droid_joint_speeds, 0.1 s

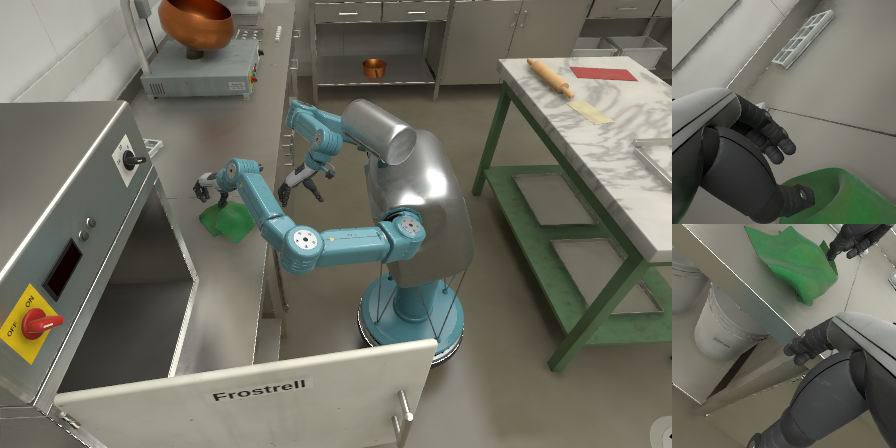R joints 130 7 -72 116 -95 111 -75, 440 23 923, -10 0 -99, 99 0 -10, 96, tips 15 -12 123, 21 106 124, 4 106 125. L joints 128 26 -84 84 73 -62 39, 711 46 955, 22 -11 -97, -87 43 -25, 35, tips 15 -22 124, 21 -71 125, 5 -72 125. Torso joints 72. Camera 365 986 1749, -2 -72 -70, -100 4 -1

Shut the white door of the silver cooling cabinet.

[0.01, 0.00, 0.00, 0.00, 0.00, 0.00, 0.01, 0.00, 0.000, 0.000, 0.000, 0.000, 0.000, 0.000, 0.000, 0.000, 0.000, 0.33, 0.16, 0.05, 0.16, 0.28, -0.21, 0.04, 0.62, -0.001, -0.009, 0.000, 0.000, 0.000, 0.000, -0.012, 0.002, -0.005, 0.000]
